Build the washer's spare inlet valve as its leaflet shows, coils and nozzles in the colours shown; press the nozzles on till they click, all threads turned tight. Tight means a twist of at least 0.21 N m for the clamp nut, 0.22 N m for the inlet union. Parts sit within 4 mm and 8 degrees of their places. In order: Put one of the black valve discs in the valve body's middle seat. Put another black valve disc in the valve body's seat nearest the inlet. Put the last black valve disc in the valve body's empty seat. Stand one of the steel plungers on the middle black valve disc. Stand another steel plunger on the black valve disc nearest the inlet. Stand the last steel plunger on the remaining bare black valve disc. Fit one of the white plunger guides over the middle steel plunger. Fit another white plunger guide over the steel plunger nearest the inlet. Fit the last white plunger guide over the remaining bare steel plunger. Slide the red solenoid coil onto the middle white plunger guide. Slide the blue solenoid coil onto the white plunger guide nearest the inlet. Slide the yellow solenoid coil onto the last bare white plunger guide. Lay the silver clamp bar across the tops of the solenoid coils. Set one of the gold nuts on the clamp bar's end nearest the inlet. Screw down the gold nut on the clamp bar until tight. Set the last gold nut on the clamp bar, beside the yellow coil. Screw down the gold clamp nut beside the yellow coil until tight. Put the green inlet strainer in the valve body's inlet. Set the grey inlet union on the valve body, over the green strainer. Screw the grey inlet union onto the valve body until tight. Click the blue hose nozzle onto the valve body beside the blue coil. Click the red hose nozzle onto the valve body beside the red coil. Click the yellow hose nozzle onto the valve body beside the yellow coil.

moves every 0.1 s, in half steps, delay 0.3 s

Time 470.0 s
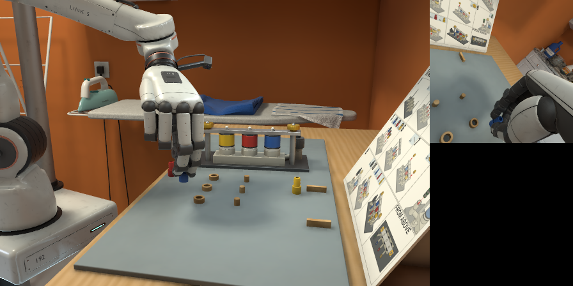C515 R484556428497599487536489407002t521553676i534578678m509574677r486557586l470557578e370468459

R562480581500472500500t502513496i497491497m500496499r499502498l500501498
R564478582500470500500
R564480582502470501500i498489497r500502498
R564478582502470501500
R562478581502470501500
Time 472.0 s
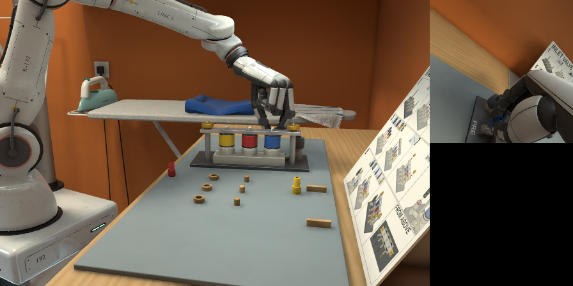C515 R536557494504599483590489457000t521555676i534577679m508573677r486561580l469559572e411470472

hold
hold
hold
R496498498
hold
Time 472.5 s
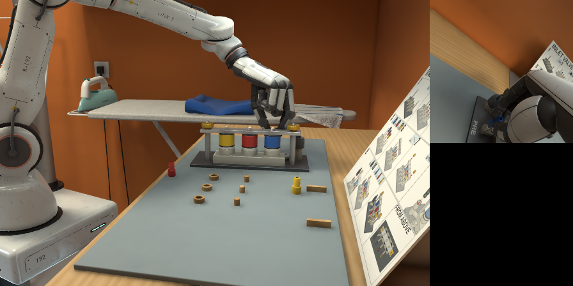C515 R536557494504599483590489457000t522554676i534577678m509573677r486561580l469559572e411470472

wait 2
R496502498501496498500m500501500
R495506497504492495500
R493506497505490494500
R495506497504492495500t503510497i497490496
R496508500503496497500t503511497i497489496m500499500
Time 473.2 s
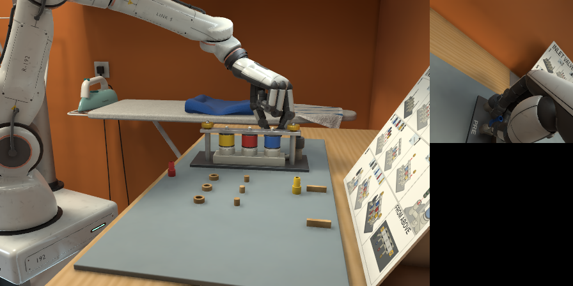C515 R536558494505599484591489459000t522554676i534577678m509573676r486561580l469559572e410470471

R498508499t503510497m500500501
R497508497t503509498i497490497
R498510495t503509497
R500512496t503510497i497489496
R500512496t504512496m500499499
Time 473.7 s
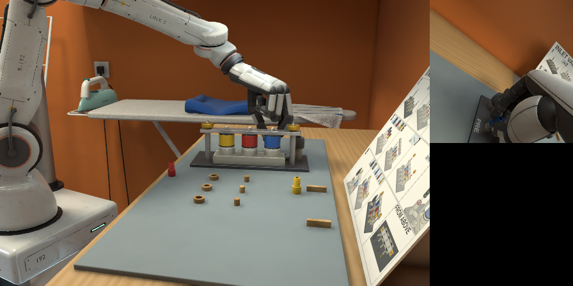C515 R536560494509599487592487463000t521554676i534577678m509573677r486561580l469559572e407469469

R497512497t504513496i497488495
Rt504514496i497488495m500498499
Rm500499500
hold
Rt504515495i497487495m500498499
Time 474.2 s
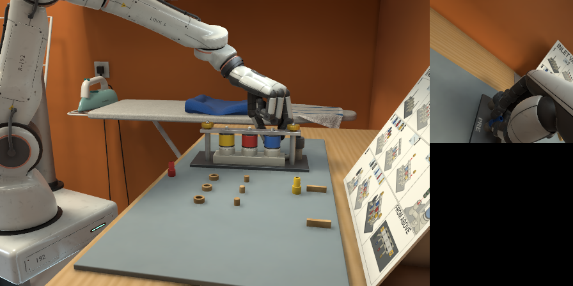C515 R536562494509599488592487463000t521554676i534577679m509573677r486561580l469559572e407469470

R500510496t504517494i497486494
R500516496
R500520496
R500524496
R500526496
R500522496t502517494i497490497m499495497
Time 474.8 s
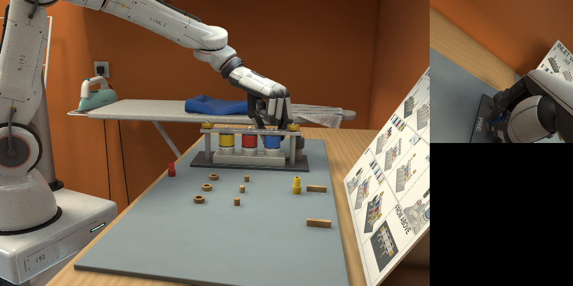C515 R536562494509599488592487463000t521555676i534576678m509573677r486561580l469559572e407469470

hold
hold
R499516493
R499510493t503511497i498493497m500498499l501500501
R499504493t503510497r499500501l501500502
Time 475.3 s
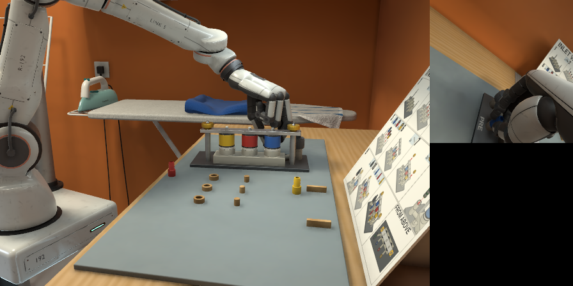C515 R536564494510599488592486463000t520555676i534576678m508572676r486561580l469559572e408469470

R498500495
R500496496t502512496r500499502l501499502
R500494496t502513496i498491497m500497498l501499501
Rt502514495
R500494496t502516495i497490497m500496498r500501499l500500499
hold
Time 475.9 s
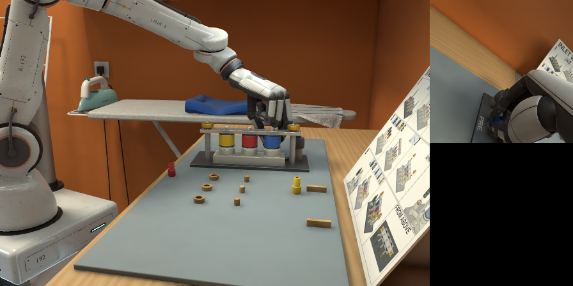C515 R535563494509599488592487463000t520555676i534577678m508572676r485560581l469559574e408469470

R500494496t502517494i497489496m500496498r499501498l500501499
Rt502513496i498491497r500500499
Rt501504499i499497499m500499500
Rt500499500i500501500m500501500r500500501l500499501
Rt500499500i500502500m500502500r500500501
Rt500498500i500502500m500502500
Ri499502500m500503500
Rt500495499i500507499m500509500r500499502l501500501
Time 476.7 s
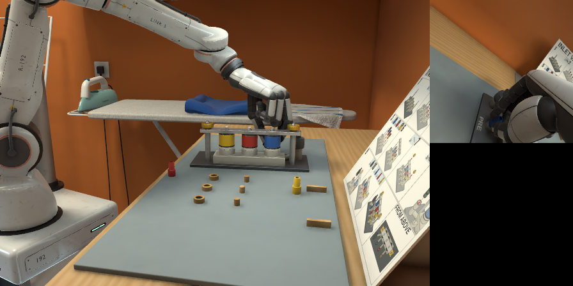C515 R535563494509599488592487463000t521554676i535578679m508572676r486560581l469559573e407469470

Rt500494500i500508499m500509501r500497504l500500504
Ri499506499m500508501r500499504l501500505
Rt501499501i499501500r500499503l501499505
Rm501502501r500500503
Ri500498500r500500503l500500502
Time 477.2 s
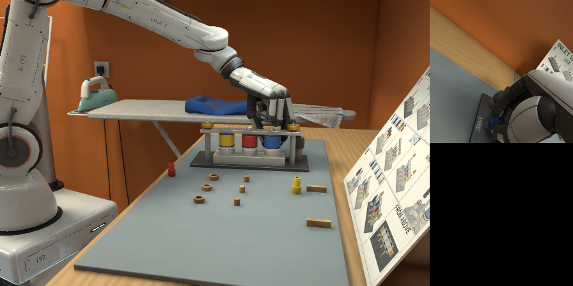C515 R536563493509599487592487463013t521549676i535585678m508581676r486559584l469558575e407469470

Rr500500503l500500502
Rr500500503l500500502
Rr500500503
R498494499t500498500i500502500m500503500r500500503l501499502
R498478499t500497500i500503500m500504500
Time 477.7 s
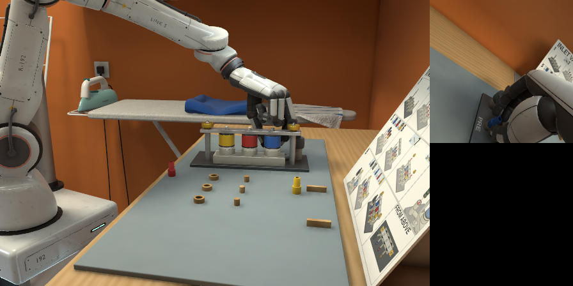C515 R536563493509599487592487463016t521548677i534585678m509585678r486558589l469557581e407469470

R496454498t500497500i500503500r500499502
R495430497l501499501
R487416494500504500500
R460422482500512500500
R431446468501520503500
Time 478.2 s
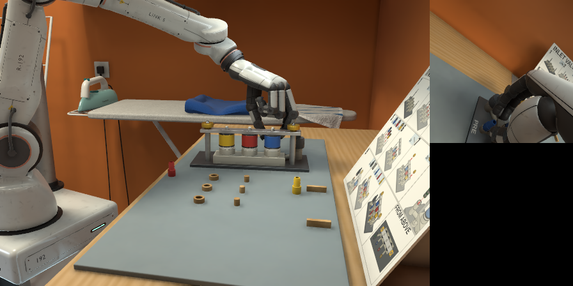C515 R535554493509599487592487463023t521545677i534588678m509589678r486557593l470556584e405468469

R413470460501526503500
R405486458501528503500
R402498455499530502500
R404502456501532503500
R402502455500534504500
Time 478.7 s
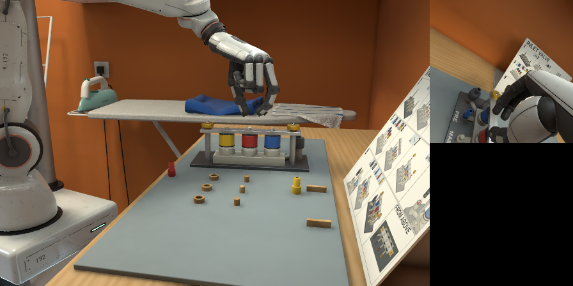C515 R520541486507599487585487448023t521545677i534588678m509589678r486557594l470555584e394466464

R405500454500534504500
R404502456500532504500
R402504455500532504500
R405512454500530504500
R414522458500526504500
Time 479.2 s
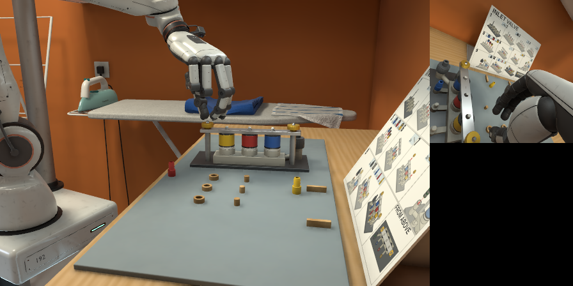C515 R494541475504599488566488426023t521545677i534588678m509589678r486557594l470555584e377467455

R437536469498520504500
R456548480497514505500
R478548490497508505500
R494536495
R499520497
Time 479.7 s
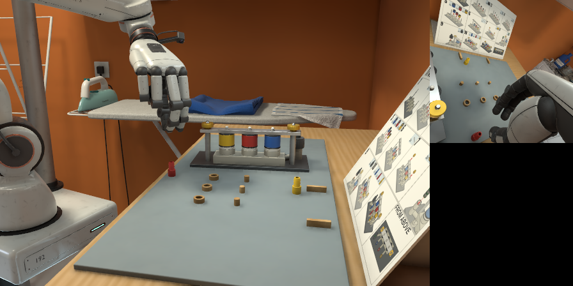C515 R472546465502599488547489413023t521545677i534588678m509589678r486557594l470555584e364470447

hold
hold
R500498500
R502502501
R510524502
R516548503
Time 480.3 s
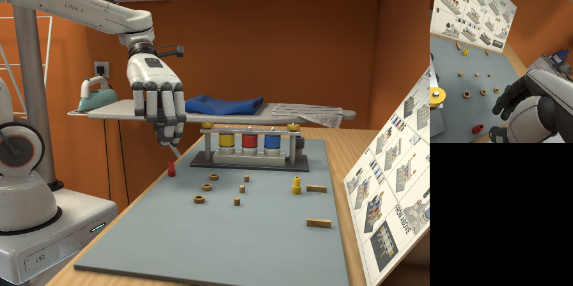C515 R471553465499599487546489412023t521545677i534588678m509589678r486557594l470555584e365470447

R513558501
R504558500501500498500
R501546498
R499530497
R498516499
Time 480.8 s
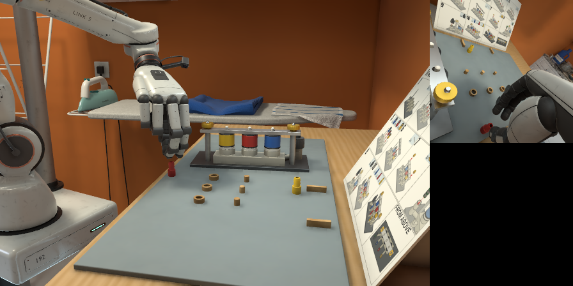C515 R473562465499599487546489412023t521545677i534588678m509589678r486557594l470555584e370468450

hold
hold
hold
Rt500506500i500495500m500495500
hold
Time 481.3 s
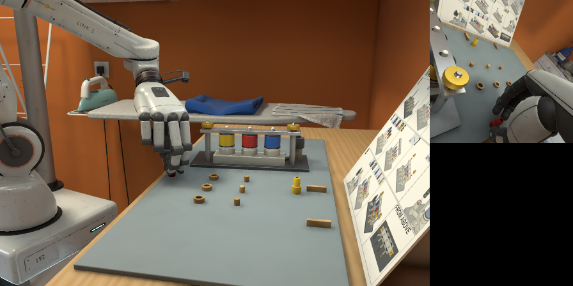C515 R473569465500599487546489412023t521545677i534588678m509589678r486557594l470555584e372467452

Rt500506500i500495500m500495500
Rt500505500i500495500m500495500
Rt500505500i500495500m500495500
Rt500505500i500495500m500495500
Rt500502500i499499500m500499500
Rt501507498i499497499m499498499r500500499l500500499
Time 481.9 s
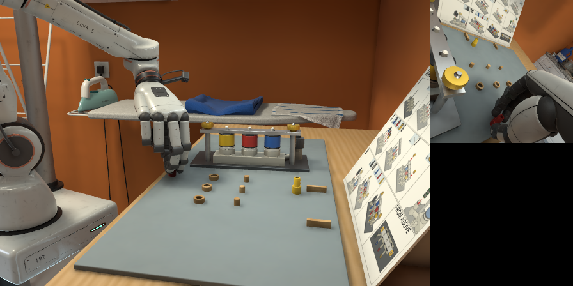C515 R473569465500599487546489412010t521551677i534583678m509583678r486557594l470555584e372468452

Rt501513495i498495498m499496497r500500496l500500497
Rt501517494i499492497m499493496l501500496
R501488498t501515495r500500496l501501496
R499470497i498491497m500494498r500500496l501501496
R499444497i498491497r500500496l501501496
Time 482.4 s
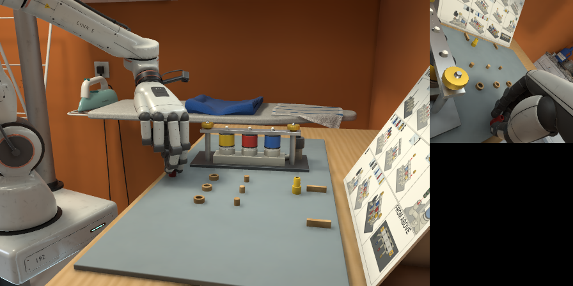C515 R473569465500599487546489412004t521554677i534580678m509579677r486557591l470555583e372468452

R498422499r500501496
R505408503500496500500i498490496r499501496l500501497
R516406509499490502500
R536418521498480504500t502512496r499501496l500501497
R563446540498468504500
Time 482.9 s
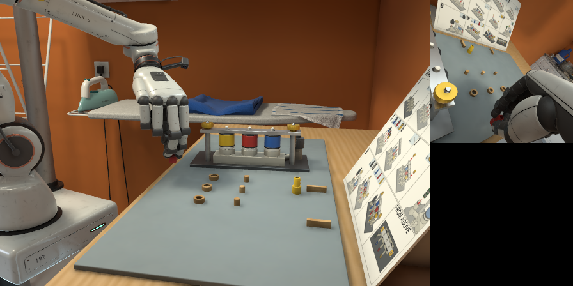C515 R473556465500599488546489412000t521557676i535580678m509576677r487557585l471557577e367469449

R582472551499458502500l500501498
R589486556497452501500r500502498
R589494556498450499500
R588496558498448499500
R587498555501450498500i497490497m500497499r499502499l500501499
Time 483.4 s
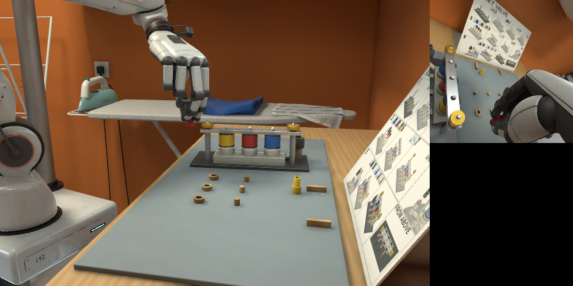C515 R486540473500599486565489425000t521557676i535579678m509576677r486558581l470558573e372468452

R589502556502450496500
R583516554500454496500
R575534548500460496500
R553552533502470496500
R524562515503484495500
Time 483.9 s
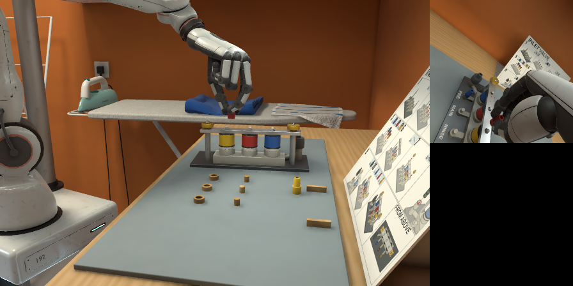C515 R510540488504599484592491462000t521557676i534579678m509576677r485561579l469560572e384466459

R505556503503494495500
R498544499
R498526499
R498514499
R498504499
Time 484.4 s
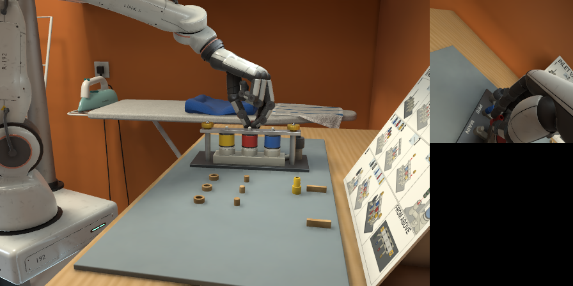C515 R523553496508598484598490484000t521557676i534579678m509576677r485561579l468560572e393466464

hold
Ri497489496
hold
hold
R496502498502492501500
R494506499504484502500
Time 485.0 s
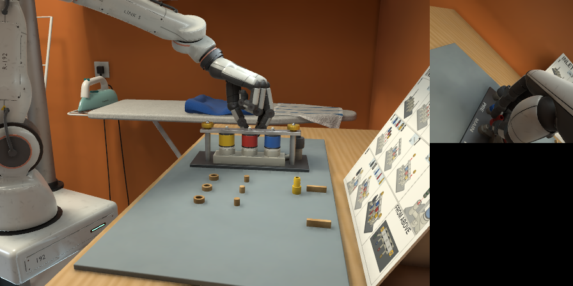C515 R522557496509599485598489484000t521557676i534579678m509576677r485561579l468560572e393466464

R494508499505482503500
R496508500504484502500
R496508498502490501500
R496510498
R497510497
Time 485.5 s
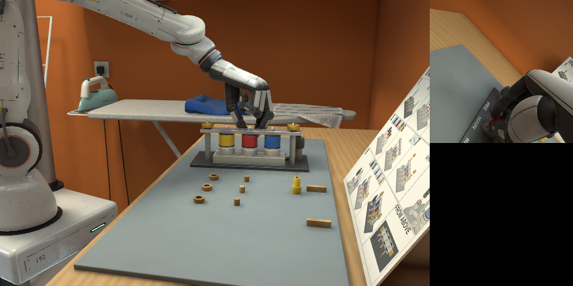C515 R522559496509599488599491493000t521557676i534579678m509576677r485561579l468560572e392466463

R498510495
R498510495
R498514495
hold
hold
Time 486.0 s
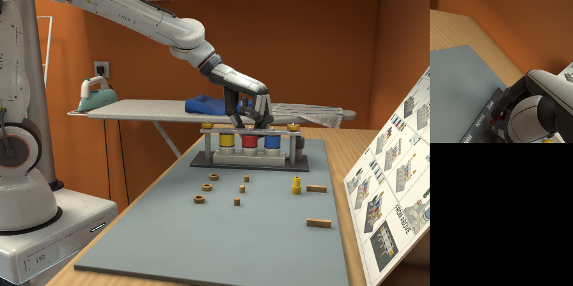C515 R521561496509599489600491497000t521557676i534579678m509576677r485561579l468560572e391466462

hold
R498512495t503515495i497486495
R498518495t503516495m500497499
R498522495
R498524495i497488495
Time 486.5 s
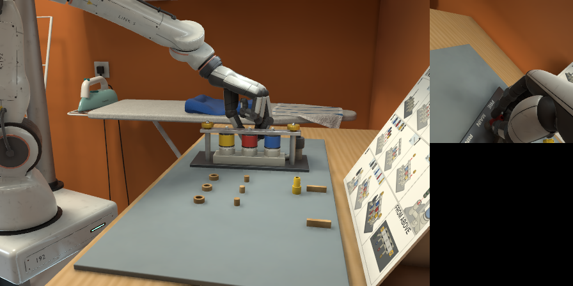C515 R521562496509599490600491497000t521557676i534579678m509576677r485561579l468560572e392466462

R498528495t503515495i498492497m500495498
R498524495i498493497
Rt502509497i498495498m500498499r500500501l501499501
Rt502505499i499497499m500500499r500499503l501498503
R498518495m499500500r500498505l501498505
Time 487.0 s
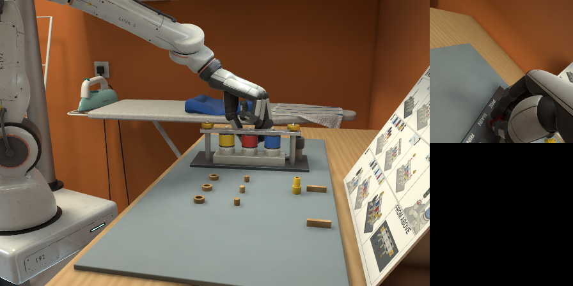C515 R521564496510599490599490497000t520557676i534578678m509576677r485561579l468560572e392466463

R498512495m500500501r500498505
R500506496m500499500r500499504l501499503
R500500496
R500498496r500500502l501499502
R500496496
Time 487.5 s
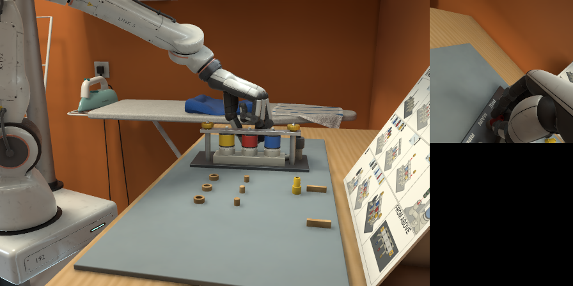C515 R521564496509599490599490497000t520557676i534579678m508576677r485559584l469557577e392466463

Rt502507498
Rt502508497i498494498m500498499r500500499l501501499
R499496497t502509497m500497499r500500498
Rt502510497i498493498l500501498
Rr500500498
Rt501506498i498496499m500500499r500500501l501500501
Rt501497499i499502499m500505500r500500503l501498504
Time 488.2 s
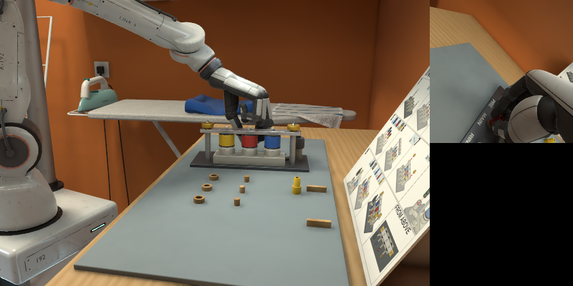C515 R521563496508599489600491497000t521557676i534579678m508576677r486559586l470557578e392466463

Rt501492500i500505499m500509500r500500505l501499506
Rt501491500i500505499m501508501r500501505l500499506
Rt500493501i500504500m501506501r500500503l500500503
Rt500497501m500502501r500499502l500500502
Rr500499501
Rt500501500m500499500r500499502
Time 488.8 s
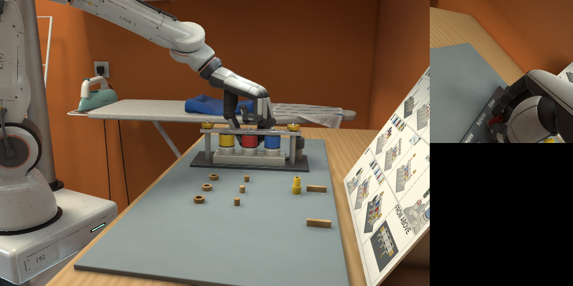C515 R521563496509599489600491497014t521549676i534584677m509585677r486559591l470556584e392466463

hold
Ri500499501r500499501
R498496499t500497500i500502500m500503500
R498478499t500496500i500503500m500504500
R499456497
R498430495502502501500
R501416487502504501500
R509428460500512500500
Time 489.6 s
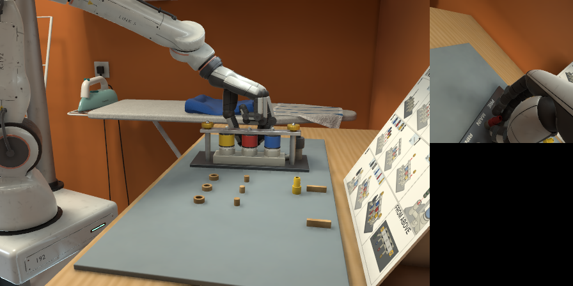C515 R521561496509599489600491497020t521546677i534587678m509587678r486557594l469556585e391466462

R520454428500520500500
R526482406502526501500
R527500398503530499500
R529510399501532498500
R529514399499534497500
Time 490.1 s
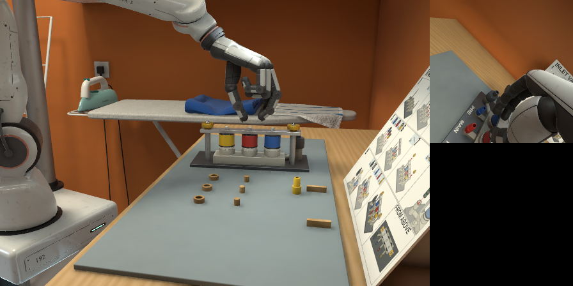C515 R524544488508599489599491488024t521544677i534589678m509589678r486557593l469556585e388466461

R528514401499534497500
R526514400499532497500
R527514402497530497500
R526516406497528497500
R522516420499522497500
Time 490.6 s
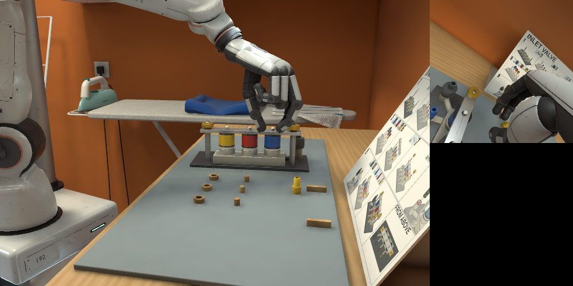C515 R531546461505599490591491460024t521544677i534589678m509589678r486557593l469556585e394466461

R518516433498516499500
R511518452496512498500
R504518471496508498500
R501510487
R500504496
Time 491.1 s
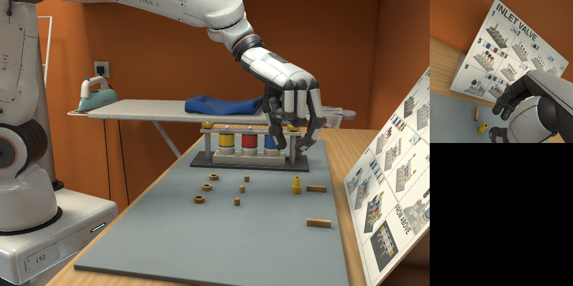C515 R537550438504599490580491440024t521544677i534589678m509589678r486557593l469556585e404468460

hold
hold
R503524508
R506548516
R505560513
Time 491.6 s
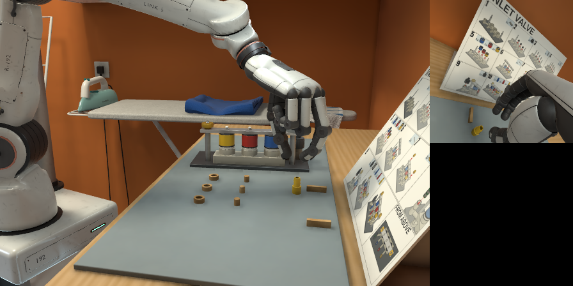C515 R538553434504599488578489438024t521544677i534589678m509589678r486557593l469556585e406468460

R500554504
R498544499
R496530498
R496516498
hold
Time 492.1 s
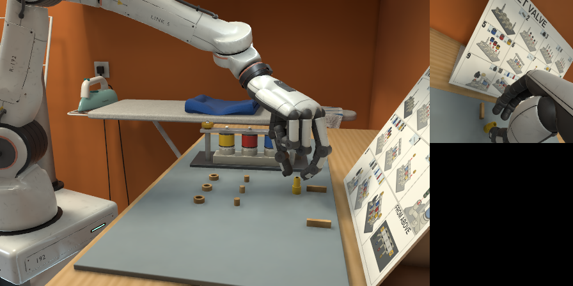C515 R540565436504599488578489438024t521544677i534589678m509589678r486557593l469556585e410469460

hold
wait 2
Rt500504500i500497500m500497500
Rt500506500i500495500m500495500
Rt500506500i500495500m500495500
Rt500505500i500495500m500495500
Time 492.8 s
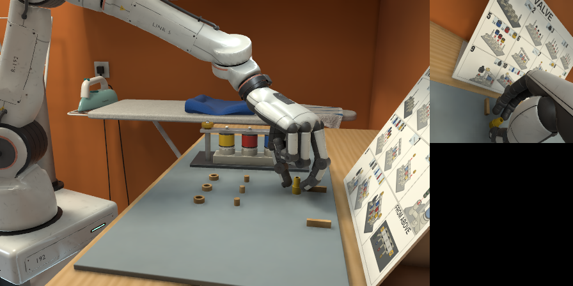C515 R540569436504599488578489438024t521544677i534589678m509589678r486557593l469556585e412470460

Rt500505500i500495500m500495500
Rt500505500i500495500m500495500
Rt500505500i500494500m500494500
Rt500500499i499499500m500494500
Rt500502499i499498499m500497499
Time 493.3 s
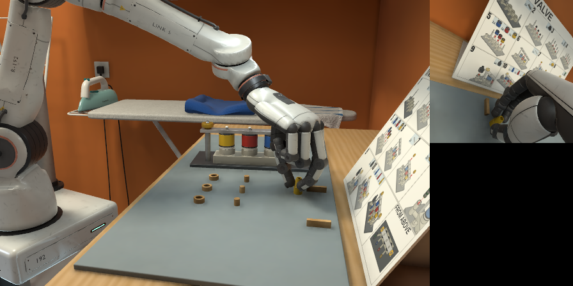C515 R540569436504599488578489438009t521551677i534582678m509582678r486557593l469556585e412470460

Rt501508497i499496498r500500499l501500499
R498496499t501511497r500501496l501500496
R498478499m499498499r500500496
R497458503i499495499m499496498r500500496l501501496
R487436518500496500500t501509497r500500496l501501496
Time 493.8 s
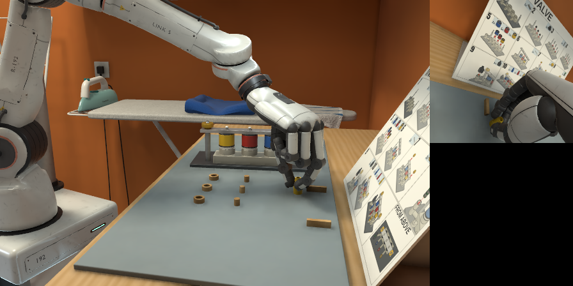C515 R540569436504599488578489438004t521553677i534579678m509578678r486557593l470556584e412470460

R476428537500490500500t501510497i498494498m500495497r500500496
R464432563498484499500t501511497i498493497r500501496l500501497
R456448581497480501500t501511497m500495497r500501496l500501497
R453462588498480504500t502513496m500494497r500501496l500501497
R451468592498478504500t502514496i498493498l500501497
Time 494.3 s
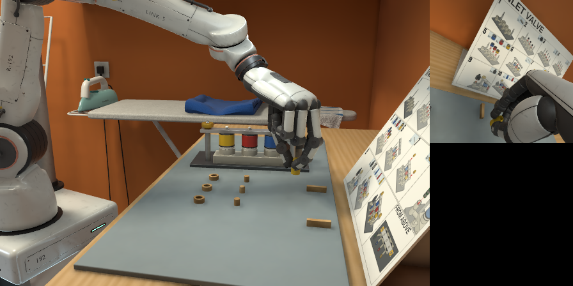C515 R538557440505599488580489440002t521555676i534579679m509578678r486557587l470557578e405468461

R448472593498476504500t502515495i498492497m499493497r499501497
R448472593498476504500r499502498l500501498
R448472593500476504500
R450472594500476504500
R450476594501478503500t502513496r500502499
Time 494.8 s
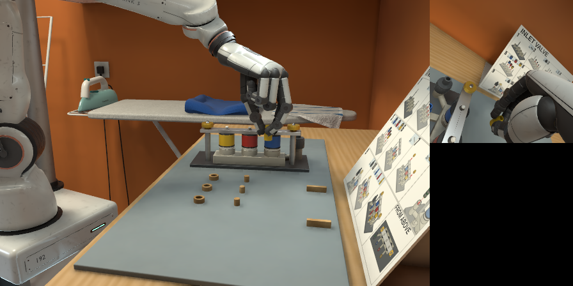C515 R526546464507599486590487458001t521556676i534578678m509578678r486558582l469559574e390466461

R449486591501480503500
R458516577501482503500
R468546560501486503500
R483564532
R494566508501498503500
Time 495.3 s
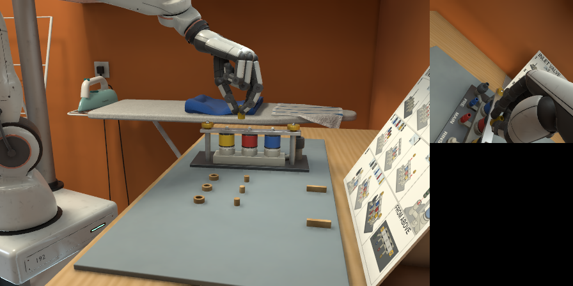C515 R513540490509598485597488477000t521556676i534578678m508577678r486561580l469559573e381466458

R498554499
R499540497
R499518497
hold
R498498499
